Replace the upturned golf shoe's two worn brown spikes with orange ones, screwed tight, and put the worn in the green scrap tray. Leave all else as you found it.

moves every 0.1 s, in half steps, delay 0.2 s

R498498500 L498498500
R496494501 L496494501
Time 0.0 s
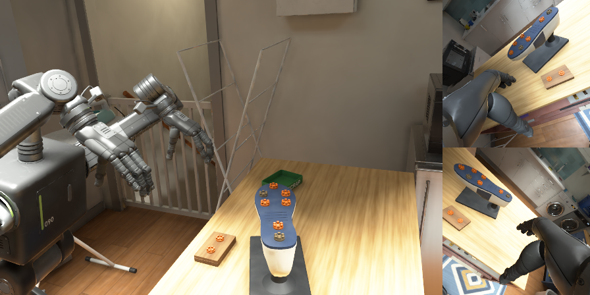C521 R443585428500600500596500471096t515488623i521606624m504606625r487607622l472604602e374566377 L468603506500600500404500529096t515512623i521394624m504394625r487393622l472396602e443582588

R496484501e508498499 L496484501e505500495
R494472501500500498500e512492500 L494470501500500498500e507494493
R494460501e508480501 L494462501e503484493
R494454501e505470503 L496454501e499472494
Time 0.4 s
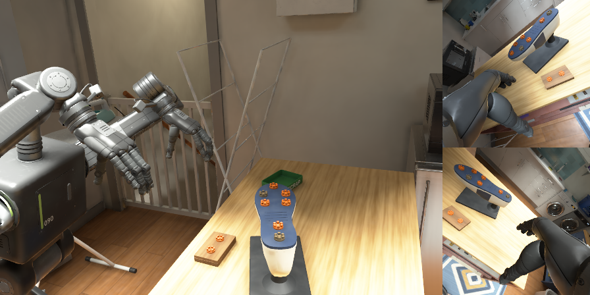C521 R442582429500600500596500471096t515488623i521606624m504606625r487607622l472604602e375566377 L468601506500600500404500529096t515512623i521394624m504394625r487393622l472396602e444582588

R496444501e503462508 L496444501e497464492
R496440501e506460509 L498438500e498464488
R498446500e501460508 L498444500e496464491
R500454500e499460506 L500454500e495464495
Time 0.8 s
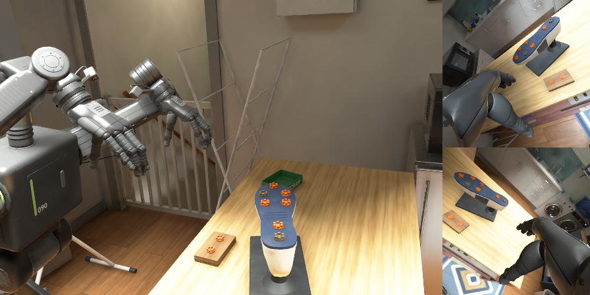C521 R441572429501600500596499471096t515488623i521606624m504606625r487607622l472604602e376560378 L467591507501600500404501529096t515512623i521394624m504394625r487393622l472396602e443577586

R500452500e497460507 L500454500e493464497
R498456500e497462505 L498458500e495466497
R498458500e497464505 L498458500e495466497
R498460500e499464504 L498458500e495468497
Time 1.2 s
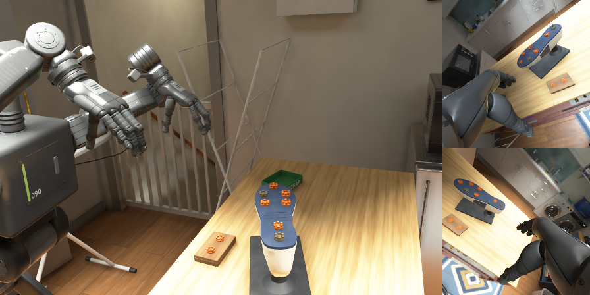C521 R442562429500600500596500471096t515488623i521606624m504606625r487607622l472604602e376552380 L468581507500600500404500529096t515512623i521394624m504394625r487393622l472396602e442569585

R498456500e499464504 L498456500e497466494
R498456500e499462504 L498456500e497466496
R498460500e498464502 L498460500e495466497
R498458500e498462502 L498458498e497466496
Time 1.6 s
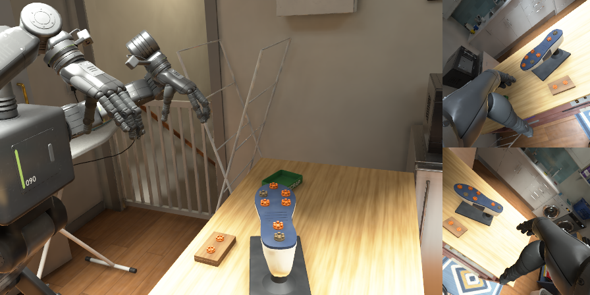C521 R442554429500600500596500471096t515488623i521606624m504606625r487607622l472604602e376544381 L468573507500600500404500529096t515512623i521394624m504394625r487393622l472396602e442562584

R500454500e499460504 L500454498e497464494
R500458500e501462504 L500456500e499466494
R498458500e500464502 L498458500e499468496
R498458500e500462502 L498458500e499468496
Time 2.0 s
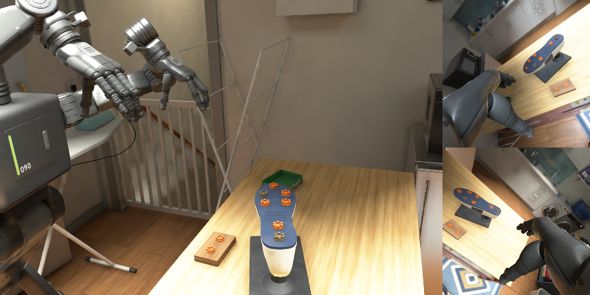C521 R442545429500600500596500471096t515488623i521606624m504606625r487607622l472604602e375536381 L468564506500600500404500529096t515512623i521394624m504394625r487393622l472396602e441555583

R498460500e502464502 L498460500e501468494
R500458500e504464501 L498456500e503470493
R498458500e504462501 L498460500e503470493
R498464500e504466499 L498466500500500500500e503474495
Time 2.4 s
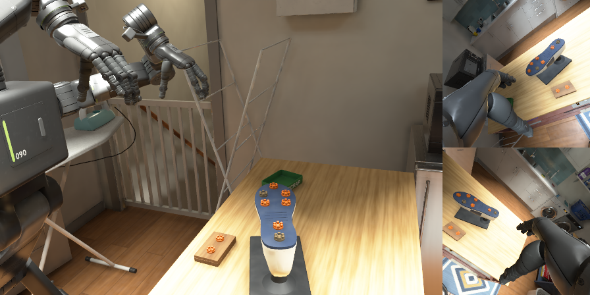C521 R442537429500600500596500471096t515488623i521606624m504606625r487607622l472604602e376529382 L468556506500600500404500529096t515512623i521394624m504394625r487393622l472396602e441549582

R498476500e504478499 L498476500e505486493
R498488500500500502500e504492499 L498486500e504500491
Re504500501 Le505506493
R496494501500500500500
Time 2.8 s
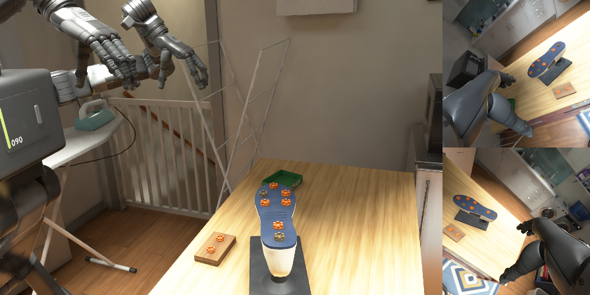C521 R443531428500600500596500471096t515488623i521606624m504606625r487607622l472604602e376522382 L468550506500600500404500529096t515512623i521394624m504394625r487393622l472396602e442544581

L496496501500500500500
L496496501
hold
B501500498
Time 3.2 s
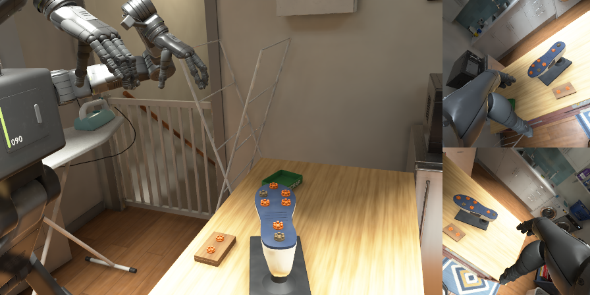C521 R443531429500600500596500471096t515488623i521606624m504606625r487607622l472604602e377522382 L468550506500600500404500529096t515512623i521394624m504394625r487393622l472396602e442545580

B508500488
B518499473
B528499457
B537498445
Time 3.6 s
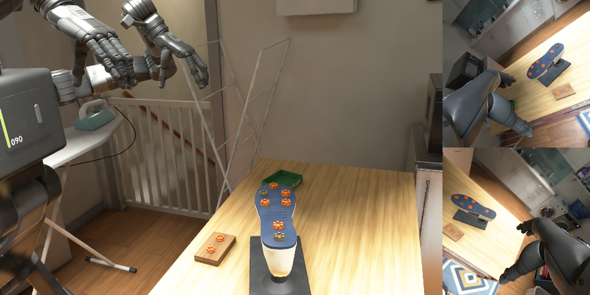C521 R442530426500600500595500468096t515488623i521606624m504606625r487607622l472604602e376522381 L469549503500600500405500532096t515512623i521394624m504394625r487393622l472396602e444544578

B543497437
B544497434
B545497434
B539498445
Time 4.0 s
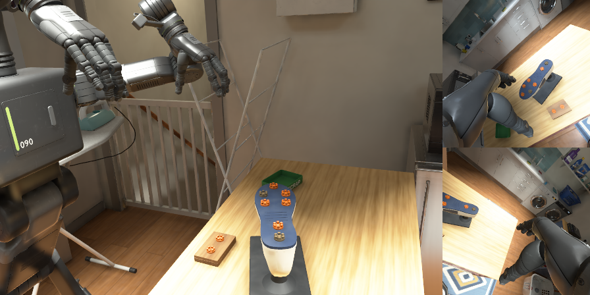C521 R442530404500600500588500452096t515488623i521606624m504606625r487607622l472604602e372522373 L482549475501600500412500548096t515512623i521394624m504394625r487393622l472396602e469545556

B531499455
B521499468
B509499485
hold
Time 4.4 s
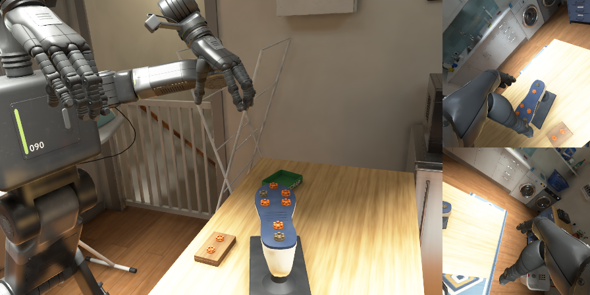C521 R444531383499600500579501439096t515488623i521606624m504606625r487607622l472604602e367523364 L496550447499600500421499561096t515512623i521394624m504394625r487393622l472396602e494545526

hold
hold
hold
hold
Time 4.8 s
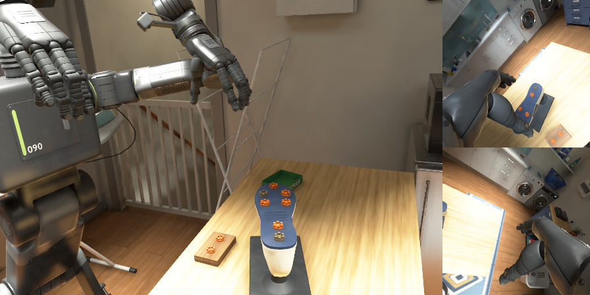C521 R439529383501600499578499438096t515488623i521606624m504606625r487607622l472604602e365523362 L492548446501600500422501562096t515512623i521394624m504394625r487393622l472396602e497545522

hold
hold
hold
hold
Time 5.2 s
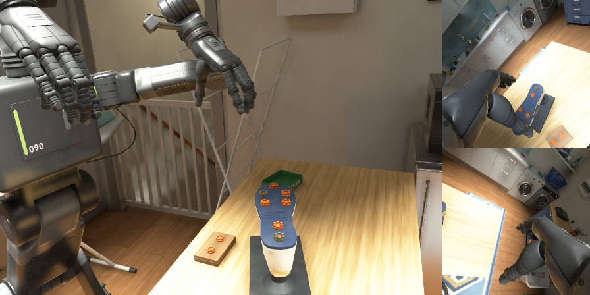C521 R442531382500600500578500438096t515488623i521606624m504606625r487607622l472604602e366523362 L495550445500600500422500562096t515512623i521394624m504394625r487393622l472396602e497545521

hold
R506504494 L507504496
E514507
E541520
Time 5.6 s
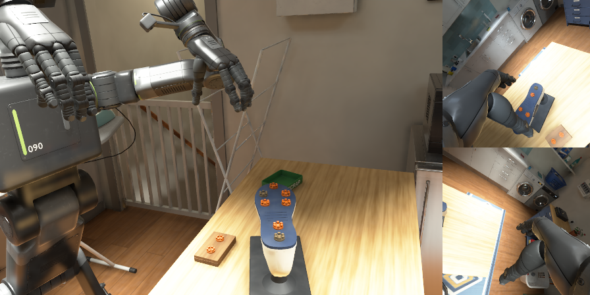C521 R441530383500600500578500438096t515488623i521606624m504606625r487607622l472604602e365523362 L493549446500600500422500562096t515512623i521394624m504394625r487393622l472396602e497545522

L501502497 E575537
E602550
E616557
E611555
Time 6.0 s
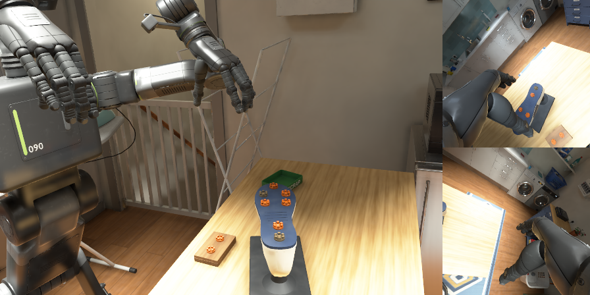C521 R441531382500600500578500438096t515488623i521606624m504606625r487607622l472604602e365523362 L494550445500600500422500562096t515512623i521394624m504394625r487393622l472396602e497545522

E590544
R504502498 E556527
hold
hold
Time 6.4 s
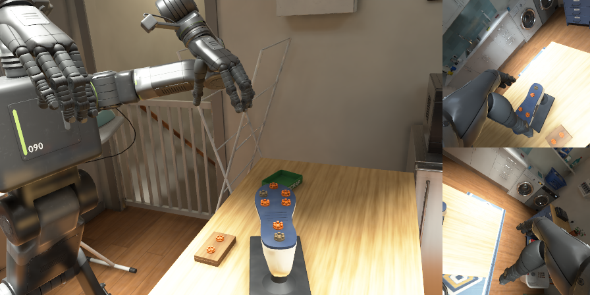C521 R441531382500600500578500438096t515488623i521606624m504606625r487607622l472604602e365523362 L494550446500600500422500562096t515512623i521394624m504394625r487393622l472396602e497545522

hold
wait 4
Li499500500m500507500r500502500
Li497500500m500533494r500520501l501508504
Li495500500m501555473r501551487l503537506
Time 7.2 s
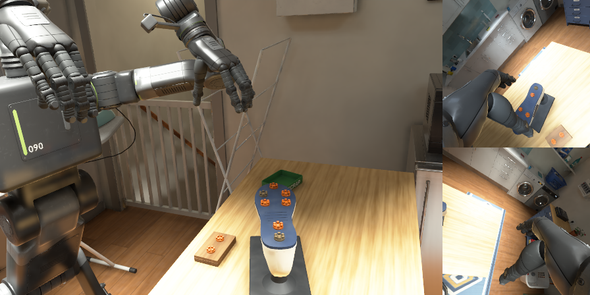C521 R441531382500600500578500438096t515488623i521606624m504606625r487607622l472604602e365523362 L494550446500600500422500562096t515512623i521394624m504394625r487393622l472396602e497545522

Lm502550457r502561457l507561486
Li497500500m502526462r502540448l506552460
Lm501508479r502514464l504525456
Ll500503475
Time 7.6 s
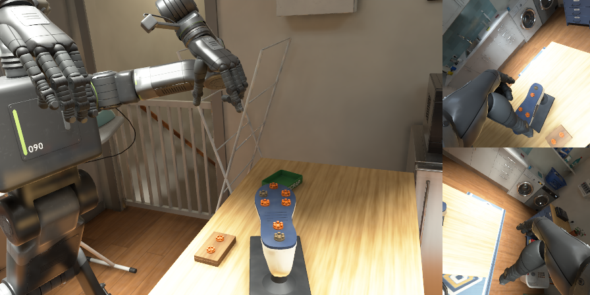C521 R441531382500600500578500438096t515488623i521606624m504606625r487607622l472604602e365523362 L494550446500600500422500562075t515512623i517396624m505449599r488447605l475437607e497545522

Lm500500495r500500498l500500492
L505504495t500498501i500507502r500499496l500499495
L516520486500504500500t500492501i500512501e498490522
L530538475500508500500t500488501i500515501m500500499e500498526
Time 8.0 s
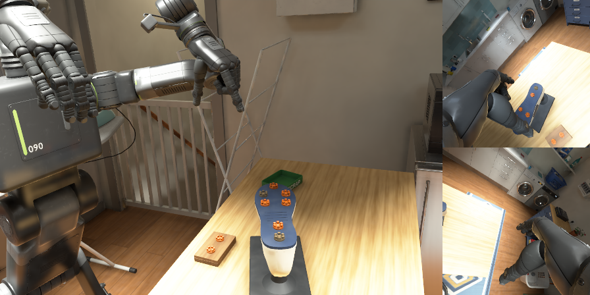C521 R441531382500600500578500438096t515488623i521606624m504606625r487607622l472604602e365523362 L494550446500600500422500562071t515512623i515395624m506457577r490461569l479461563e497545522

L546556465500512502500t500487501i500511500e501514518
L555570458500516502500i500511500
L562584453500522500500i500512500
L563592449498528500500t500497498i500511500
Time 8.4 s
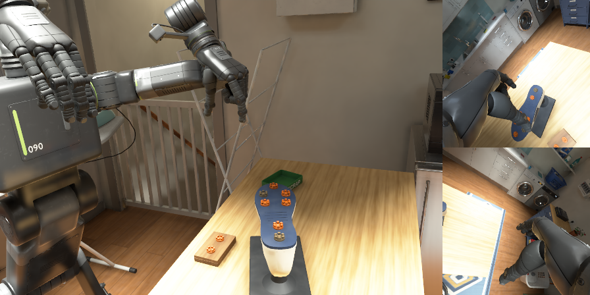C521 R441531382500600500578500438096t515488623i521606624m504606625r487607622l472604602e365523362 L499556442500600500425500566052t515501626i515411625m506456575r490460566l478461560e497547523

L563598449498530500500t500492499i500512500
L561602451498530500500t500489500i500505500
L556608456498530498500t500488500i500506500
L549610461498530498500t500489500
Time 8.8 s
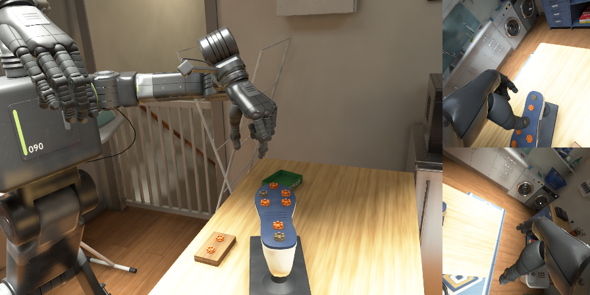C521 R441531382500600500578500438096t515488623i521606624m504606625r487607622l472604602e365523362 L511574433499600501438499578037t515493624i515425626m506456574r490460566l478461560e497557522

L537602470498524500500t500490500
L528594478500518500500t500496499i500507498
L516578486500514500500t501483496i502520494m500500497r500500498l501500498
L508562491498510500500t500498500i500499500m501500500r499500500l501500500
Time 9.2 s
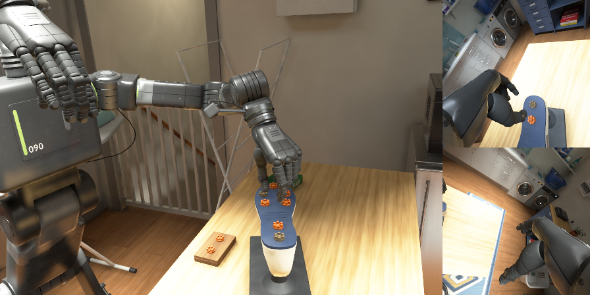C521 R441531382500600500578500438096t515488623i521606624m504606625r487607622l472604602e365523362 L520595425500600500454500589021t515479624i515431626m506456574r490460566l478461560e496567518

L505536497t500493499i500503500m500500499r500500499l500500499
Lt499506502i499489503m500500502r500500501l500500501
hold
hold
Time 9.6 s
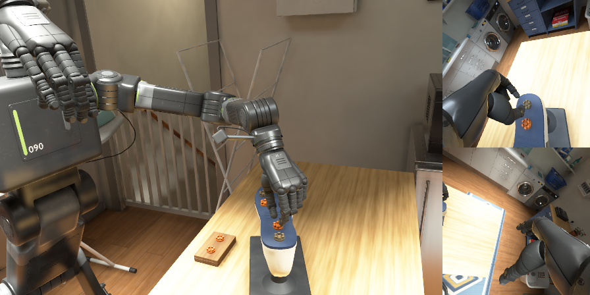C521 R441531382500600500578500438096t515488623i521606624m504606625r487607622l472604602e365523362 L522607424500600500461500592009t516471623i516438624m507456573r490460565l479461559e495573518

hold
hold
hold
L507504493
L507506493
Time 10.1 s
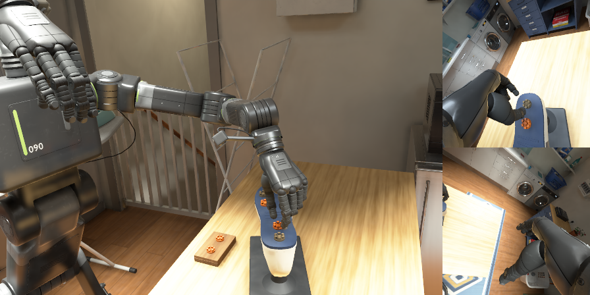C521 R441531382500600500578500438096t515488623i521606624m504606625r487607622l472604602e365523362 L522607424500600500461500592016t515475624i515432626m506456575r490460566l479461560e495573518

hold
hold
hold
L505518497
L505534497
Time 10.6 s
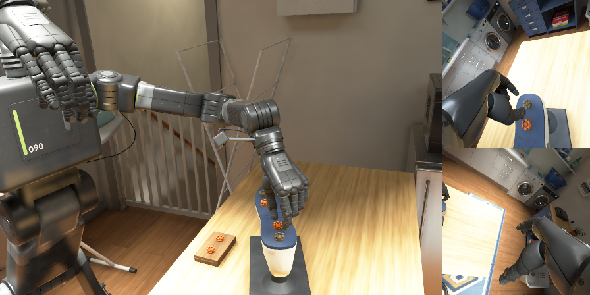C521 R441531382500600500578500438096t515488623i521606624m504606625r487607622l472604602e365523362 L522608424500600500461500592016t515475624i515432626m506456575r490460566l479461560e495573518

L503544496502502500500
L503540496
L505530497
L505520497
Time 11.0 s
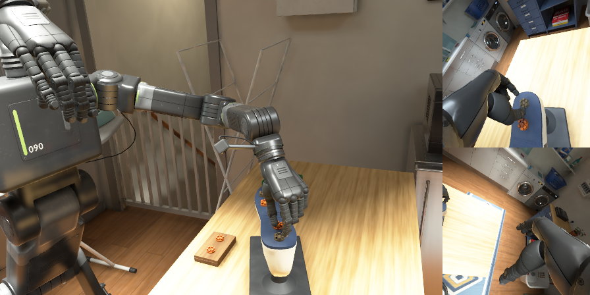C521 R441531382500600500578500438096t515488623i521606624m504606625r487607622l472604602e365523362 L522613424500600500461500592016t515475624i515432626m506456575r490460566l479461560e494576518

L505510497
hold
Li499499500
hold
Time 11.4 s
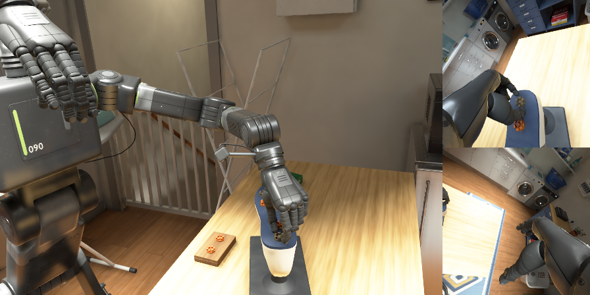C521 R441531382500600500578500438096t515488623i521606624m504606625r487607622l472604602e365523362 L522616424500600500461500592016t515475624i515432625m506456575r490460566l479461560e494577518

Li499498500
L504510499
L504514499500502500500t501500500
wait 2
Lt500495500i500504500
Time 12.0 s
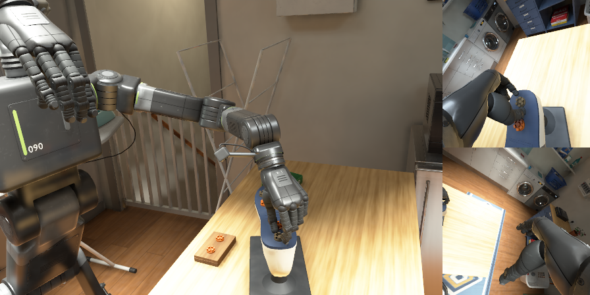C521 R441531382500600500578500438096t515488623i521606624m504606625r487607622l472604602e365523362 L522616424500600500462500593016t515475624i515431625m506456575r490460566l479461560e494577518

hold
Li500505500
Lt500494500i500505500
L507514497t500494500i500505500
Lt500493500i501505500
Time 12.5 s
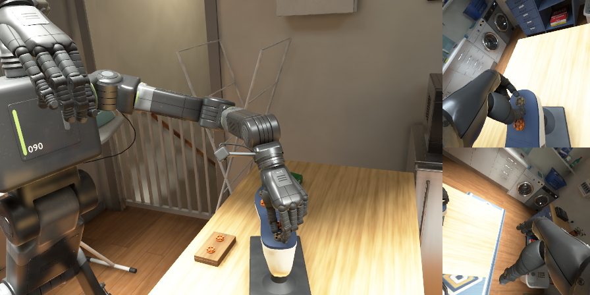C521 R441531382500600500578500438096t515488623i521606624m504606625r487607622l472604602e365523362 L522616424500600500462500593014t515474625i515435625m506456575r490460566l479461560e494577518

Lt500492499i500501500
Lt500491499
Lt500495499i500503499
Lt502482495i503517495m500500498r500500499l500500499
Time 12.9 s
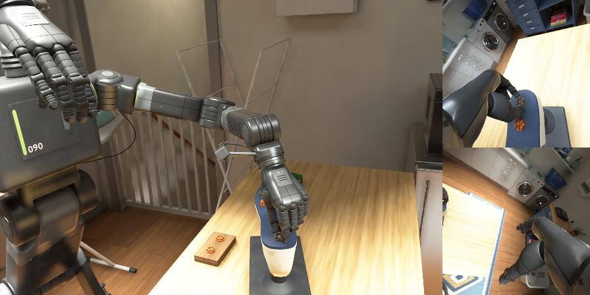C521 R441531382500600500578500438096t515488623i521606624m504606625r487607622l472604602e365523362 L522616424500600500462500593010t515471626i515437626m506456575r490460566l479461560e494577518

L505514497t503470488i505529487m500500497r500500497l500500497
Lt504461482i507537481m500500497
L505514497500496500500m500500497r500500497l501499497
L505512497500490500500i506535482m500500497r500500497
L506512499500482500500m500500497l501499498
L508512499500478500500m500500497r500500497l500500498
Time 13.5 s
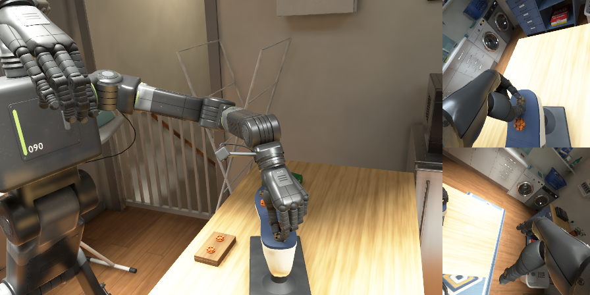C521 R441531382500600500578500438096t515488623i521606624m504606625r487607622l472604602e365523362 L523616424500600500461500592006t517469625i516440625m507456571r490460563l479460556e494577518

L508512499500478500500
L510512500500480500500t505463482m500500497r500499497l500500498
L510512502502484500500
L510512502502486500500t508462482m500500497l500499498
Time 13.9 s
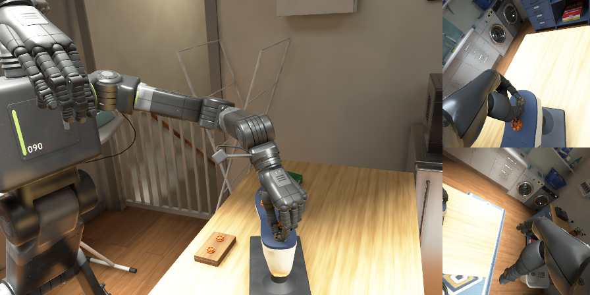C521 R441531382500600500578500438096t515488623i521606624m504606625r487607622l472604602e365523362 L522616424500600499450500586006t513469625i516440625m507456567r490460559l479460554e494578518

L510512502500488500500m500500497r499499499
L510512502500488500500
L510512504502488500500
L510512504502488498500t510462482i506533482m500499499r500499499
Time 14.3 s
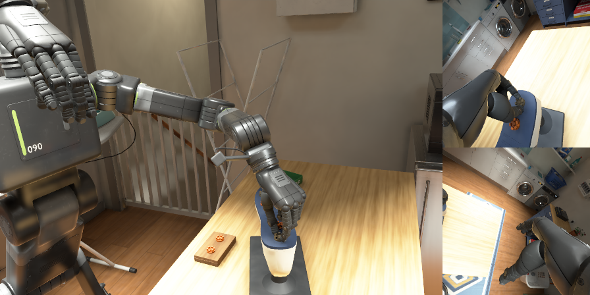C521 R441531382500600500578500438096t515488623i521606624m504606625r487607622l472604602e365523362 L522616423500600499442500581006t511469625i516441625m507456564r490459557l478459552e494578517

L510512504502490498500
L510512504502490500500
L510512504502488500500t512462482r500499499e503494521
L510512504502488500500e503494521
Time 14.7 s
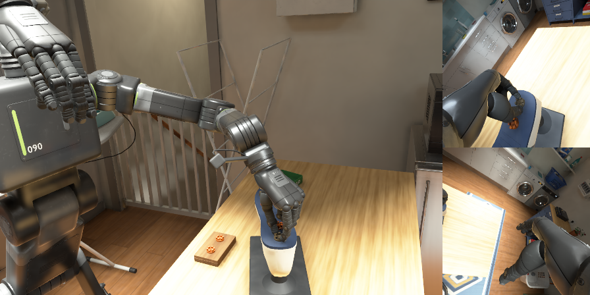C521 R441531382500600500578500438096t515488623i521606624m504606625r487607622l472604602e365523362 L522616424501600500436501577006t510469624i517441625m507455562r490458556l478459551e494578517

L510512504502488500500e503496521
L510512504502486500500t514462482
L512512504502484500500
L512512504502484500500t516462482
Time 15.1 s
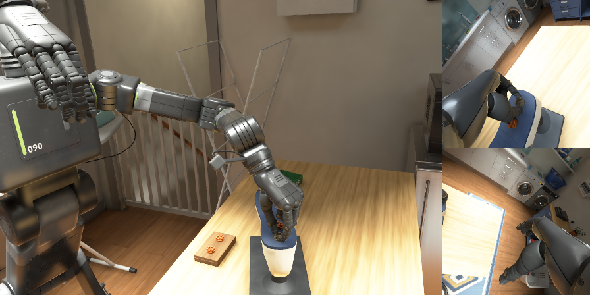C521 R441531382500600500578500438096t515488623i521606624m504606625r487607622l472604602e365523362 L522616423500600500431501573005t509469624i517441625m507455562r490457556l478459551e494578516

L511512506500486500500
hold
Lt518462482i505532483
L510512504
